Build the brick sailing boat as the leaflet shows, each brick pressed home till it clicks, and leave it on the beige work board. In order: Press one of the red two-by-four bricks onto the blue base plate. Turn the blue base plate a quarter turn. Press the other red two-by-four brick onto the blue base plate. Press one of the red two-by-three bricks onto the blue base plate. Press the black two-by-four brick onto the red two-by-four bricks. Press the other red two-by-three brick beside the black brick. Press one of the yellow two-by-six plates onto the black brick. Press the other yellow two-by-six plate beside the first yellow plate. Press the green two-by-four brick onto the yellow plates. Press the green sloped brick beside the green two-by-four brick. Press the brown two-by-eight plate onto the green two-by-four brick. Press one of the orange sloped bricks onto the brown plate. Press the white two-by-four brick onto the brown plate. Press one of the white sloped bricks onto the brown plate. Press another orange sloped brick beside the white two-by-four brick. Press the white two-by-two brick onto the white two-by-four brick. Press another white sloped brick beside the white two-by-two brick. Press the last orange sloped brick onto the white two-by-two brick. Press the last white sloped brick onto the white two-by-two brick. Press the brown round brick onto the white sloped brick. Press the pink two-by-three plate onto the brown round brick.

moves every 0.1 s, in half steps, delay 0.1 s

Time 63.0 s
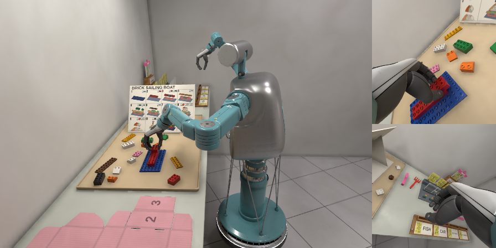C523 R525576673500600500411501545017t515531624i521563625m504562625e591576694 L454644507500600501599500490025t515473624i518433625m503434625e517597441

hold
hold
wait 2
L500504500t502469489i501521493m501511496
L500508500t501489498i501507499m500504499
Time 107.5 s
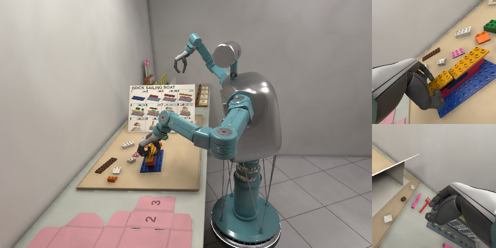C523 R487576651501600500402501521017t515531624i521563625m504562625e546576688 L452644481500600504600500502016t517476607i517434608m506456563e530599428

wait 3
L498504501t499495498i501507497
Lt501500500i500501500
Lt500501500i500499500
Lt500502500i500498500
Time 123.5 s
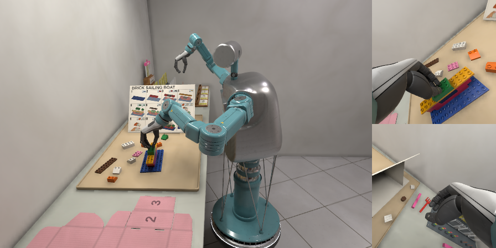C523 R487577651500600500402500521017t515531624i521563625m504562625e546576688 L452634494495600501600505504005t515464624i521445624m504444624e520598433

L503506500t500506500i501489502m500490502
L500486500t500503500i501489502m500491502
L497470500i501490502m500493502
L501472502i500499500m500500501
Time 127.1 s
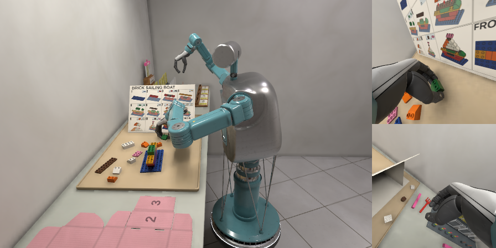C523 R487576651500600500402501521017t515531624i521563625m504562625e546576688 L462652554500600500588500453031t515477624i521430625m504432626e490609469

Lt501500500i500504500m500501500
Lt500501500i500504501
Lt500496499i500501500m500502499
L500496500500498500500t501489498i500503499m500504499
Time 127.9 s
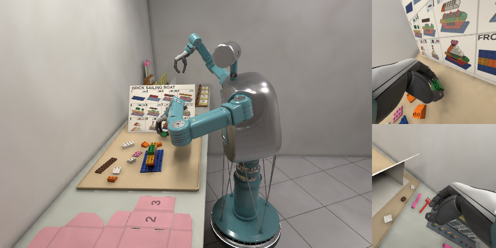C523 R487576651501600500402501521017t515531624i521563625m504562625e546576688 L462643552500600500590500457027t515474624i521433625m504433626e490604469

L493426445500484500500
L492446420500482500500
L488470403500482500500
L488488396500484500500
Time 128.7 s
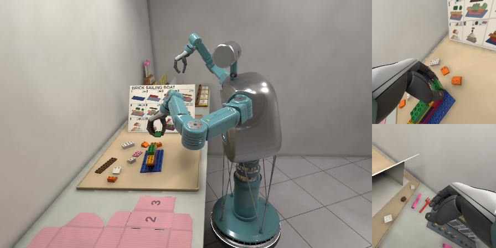C523 R487576651501600500402501521017t515531624i521563625m504562625e546576688 L458630514500600501598500482027t515475624i521433625m504433626e508597442

L488500393498484501500e568494448
L488500393500482500500
L488502396499482498500
L488504399499484498500
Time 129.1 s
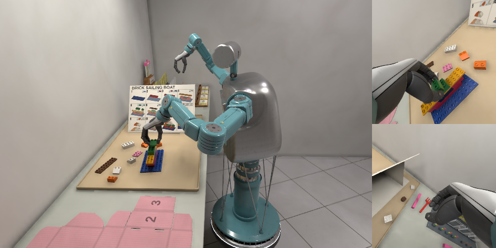C523 R487576651501600500402501521017t515531624i521563625m504562625e546576688 L455630491500600500600500494027t515475624i521433625m504433626e523596431

L490510412500486500500
L492514430498488501500
L495520458498492501500
L497522480
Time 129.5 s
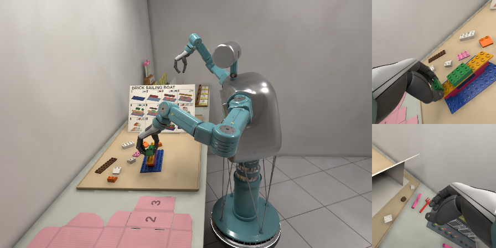C523 R487576651500600500402501521017t515531624i521563625m504562625e546576688 L453633476500600500600500503027t515475624i521433625m504433626e532596427

L500516493500498500500
hold
hold
hold
L500508500498506501500
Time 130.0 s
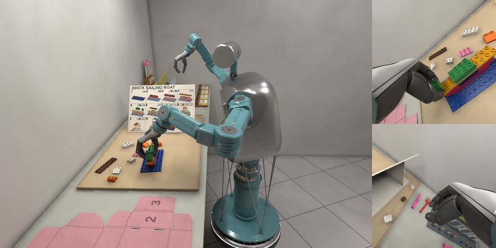C523 R487576651501600500402501521017t515531624i521563625m504562625e546576688 L453635475500600500600500504027t515475624i521433625m504433626e532596427

L500516500498510504500
L500518500
L500514500
hold
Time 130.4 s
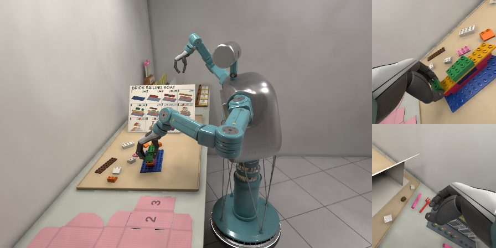C523 R487576651501600500402501521017t515531624i521563625m504562625e546576688 L453638475498600499600502499027t515475624i521433625m504433626e534597427

hold
L503518500t500482495i499511497m501508497
L504530499t502469489i499519493m501512495
L504528499t503461483i499525490m501515494
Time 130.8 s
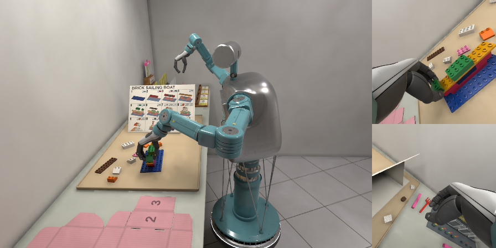C523 R487576651500600500402501521017t515531624i521563625m504562625e546576688 L453640475497600499600503499026t515474624i521433625m504434625e534597426

L504522499t505461483
L502512499500502497500m500515494
L500502500
L500496500
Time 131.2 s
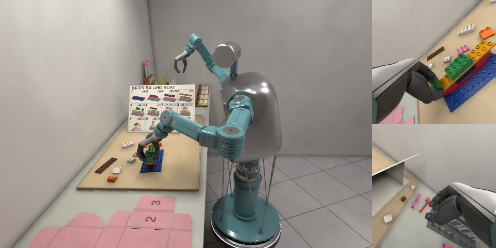C523 R487577651501600500402501521017t515531624i521563625m504562625e546576688 L453640475497600499600503499025t515473624i521433625m505434625e534597426

L500492500
L500490500
hold
hold
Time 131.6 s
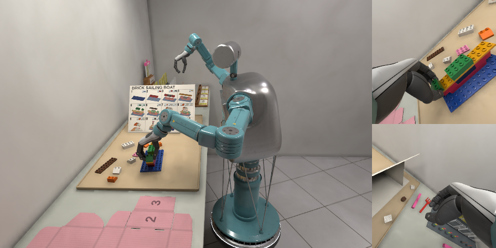C523 R487576651501600500402501521017t515531624i521563625m504562625e546576688 L453638475498600499600502498025t516474624i521433625m504434625e534597426

hold
L500504500t502479493i499513496m500508497
L500508500t501500500i500501500m500501500
Lt500501500i500499500m500499500
L500498500t500501500i500498500m500498500
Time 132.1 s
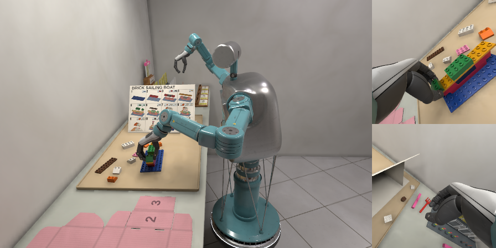C523 R487576651501600500402501521017t515531624i521563625m504562625e546576688 L453639475498600499600502498028t516476624i521433625m504433626e534597426

L500482500t500501500i500498500m500498500
L500464500t500502500i500498500m500497500
L500450500t500507500i500493500m500494500
L500446500t500505500i500494500
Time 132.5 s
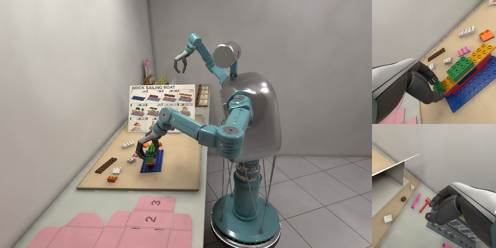C523 R487576651501600500402501521017t515531624i521563625m504562625e546576688 L453634475498600500600502498033t515477624i521430625m504430626e533596427

L500466500t500503500i500497500
L500488503
Lt500499500
L500500500
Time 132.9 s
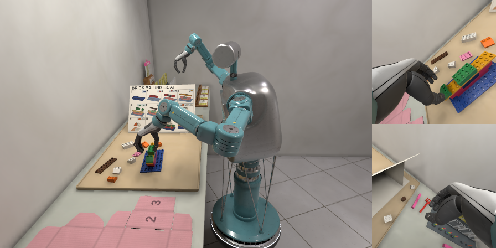C523 R487576651501600500402501521017t515531624i521563625m504562625e546576688 L453628475498600500600502498041t515482624i521426625m504426626e532595427

hold
Lt500503501i500495501m500504498
Lt499513502i498485502m500518487
Lt500523500i496476500m501530467
Lt500526498i495475498m502525458
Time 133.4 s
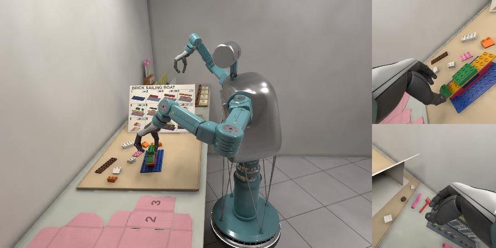C523 R487576651501600500402501521017t515531624i521563625m504562625e546576688 L453628475498600499600502498050t515492626i519411627m504444612e533595427

Lt500520497i496483497m502513464
Lm501502480
Lm500500492
Lm500500497
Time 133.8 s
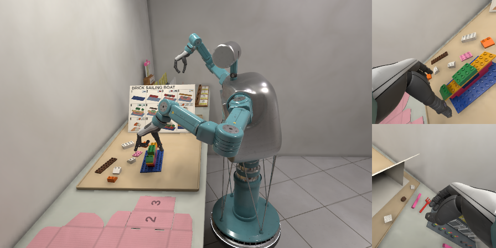C523 R487576651501600500402501521017t515531624i521563625m504562625e546576688 L453628475498600499600502498071t515512623i515396624m506456575e533595427

L497500500t501498501i500504501
L482506503t500492501i500509501
L463512508500502500500t500489501i500512500e473500511
L441518512499508498500t500487501i500507499
L425522515500514500500
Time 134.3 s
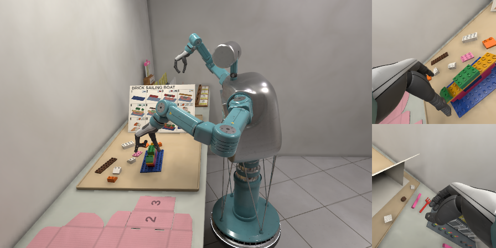C523 R487576651501600500402501521017t515531624i521563625m504562625e546575688 L448630476498600499600502497057t515505624i515409627m506457574e527596430

L412530517502516499500i500505490
L405530518500518500500t500499497i500511483
L403530519500518500500t500495493i501511483
L403530519500518500500t500491486i500503492
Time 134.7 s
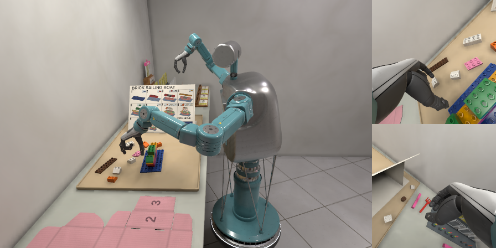C523 R487577651501600500402501521017t515531624i521563625m504562625e546576688 L429636480499600500599501484043t515496624i515420614m506457574e512600439

L401530518500518500500t500489484i500502497e427506566
L403530519501518502500t501492489i500500499
L412526517500516503500t500495502i501508497m500500499
L427522513498512501500t499502502i500501499m500500499
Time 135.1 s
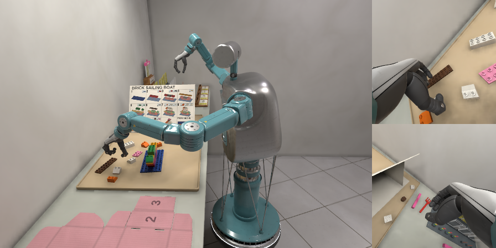C523 R487577651501600500402501521017t515531624i521563625m504562625e546576688 L408642484500600500596500471030t516484609i516423608m506457574e497602455

L445516510498508501500t499497498i500503499
L462510506501506502500t501488493i501508498m500500498
L480506503t501499495i500498501m500500501
Lt500499499i500501500m499500500
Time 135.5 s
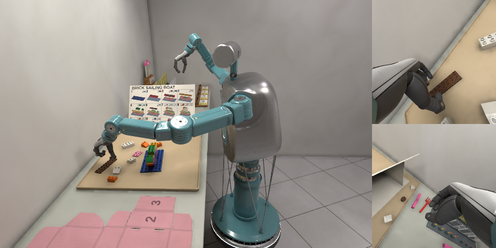C523 R487576651501600500402501521017t515531624i521563625m504562625e546576688 L398645486501600501594500465020t516478607i517430606m506456573e490601467

Lt500506500i499494502m500500501
Lt500503500m500500501
L500504500
L500522500
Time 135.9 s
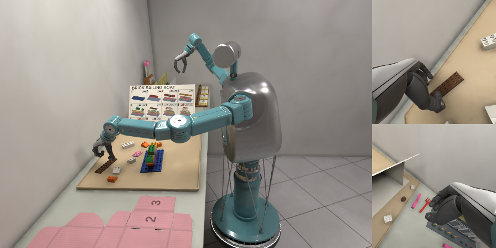C523 R487576651501600500402501521017t515531624i521563625m504562625e546576688 L397645486500600500594500466027t516482607i516425608m506457574e490602467

L500540500
L500546500
L500540500t500497500i500503500
L500530500t501495500i501505500
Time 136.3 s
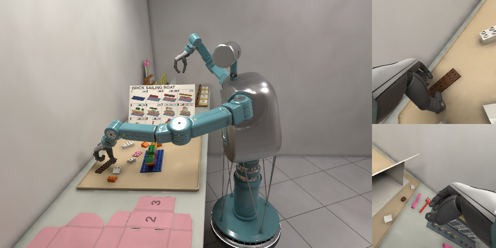C523 R487576651501600500402501521017t515531624i521563625m504562625e546576688 L397653486500600500594500466027t516483607i516424608m506457575e490606468

L500522500i501505500
Li501505500
L500506500t500498500i501505500
Li500505500
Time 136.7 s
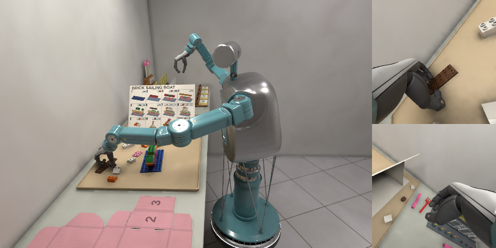C523 R487576651500600500402501521017t515531624i521563625m504562625e546576688 L397656486500600501594501466020t517478607i517430608m506457575e490607468

Lt499503500i500505500
Li500505500
hold
Li501505500
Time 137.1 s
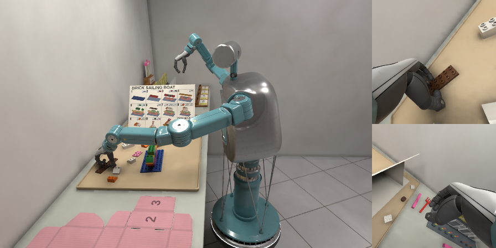C523 R487577651501600500402501521017t515531624i521563625m504562625e546576688 L397657486500600501594501466019t517480606i517434607m506457575e490607469

Li500500501
Lt500496499i500503498m500500498
Lt501491498i501507497m500500497
Lt501488497i502510495m500500497
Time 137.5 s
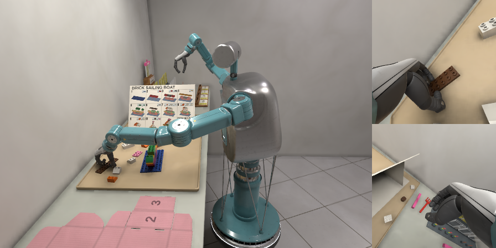C523 R487576651501600500402501521017t515531624i521563625m504562625e546576688 L397657486500600501594500466018t516479606i518436607m506457574e490607468

Lm500500497
Lm500500497
L498504501m500500497
L498496501m500500497
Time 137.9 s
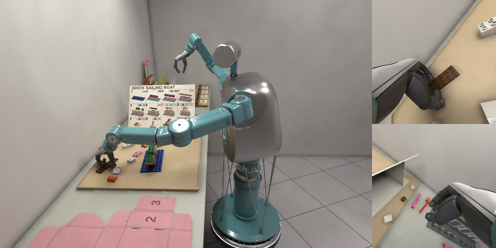C523 R487576651500600500402500521017t515531624i521563625m504562625e546576688 L397656486500600500594500466016t517477607i518435608m506456570e490607468

L498486501
L506468501500498500500m500500497
L520456503498494501500
L544450504500490500500m500500497e533480434
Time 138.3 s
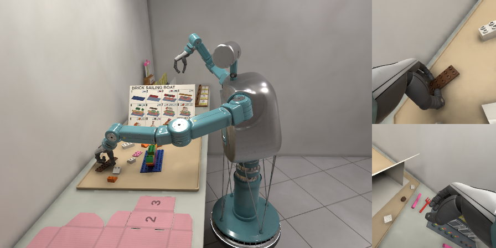C523 R487576651501600500402501521017t515531624i521563625m504562625e546576688 L398652486500600500594500467016t518476607i518434608m506456566e492605464

L566450507500486500500
L580452509500484500500
L590456512502484499500m500499498
L593456512500482497500
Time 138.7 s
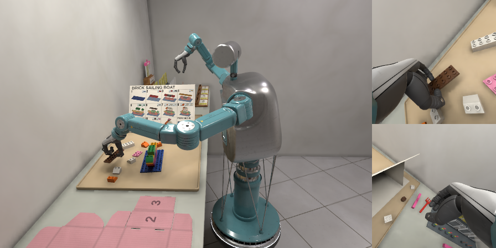C523 R487576651501600500402501521017t515531624i521563625m504562625e546576688 L413642488499600499597501477016t518476608i518434608m506456564e502601448

L593456512500482497500
L593458512502484499500
L593460512502484499500e542478463
L595466512500484497500
